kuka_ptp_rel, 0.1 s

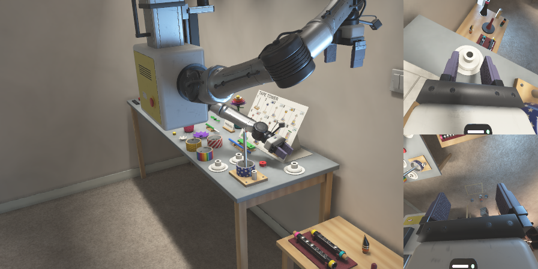R joints 162 72 -136 103 114 -109 27, 387 -473 607, 0 0 -100, 0 -100 0, 94. L joints 48 25 -86 75 125 -12 105, 546 -3 79, 33 -83 -45, -93 -37 0, 46. Torso joints 497. Base. Camera -429 -1286 834, 36 85 -37, 91 -41 -7

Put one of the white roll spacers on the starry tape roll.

R: PTP_REL {A1 0.04, A2 0.03, A3 -0.01, A4 -0.03, A5 -0.05, A6 -0.07, A7 -0.05}
L: PTP_REL {A1 -1.15, A2 -2.00, A3 1.50, A4 -2.71, A5 -0.04, A6 -0.98, A7 -1.46}
